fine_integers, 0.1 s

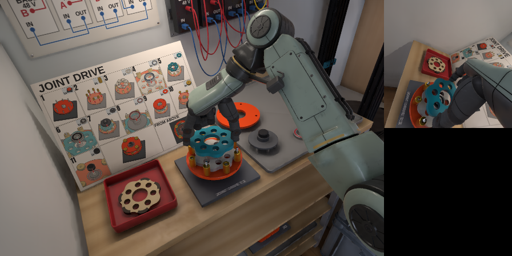R 540 53 123, 1 2 -100, 46 89 2, 67, tips 19 -2 149, 20 116 151, 8 54 76, -13 51 67. Base. Camera 155 265 504, 72 -31 -62, -48 -87 -11
54043,5278,12255,7381,30492,338,6697,1941,-150,14892,1985,11552,15062,822,5361,7559,-1333,5141,6716,0,0,0

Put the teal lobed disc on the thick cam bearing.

53950,5294,11646,7375,30489,327,5193,1954,1063,15001,1951,10429,15204,826,5280,7629,-1328,5057,6761,11,-1,-3
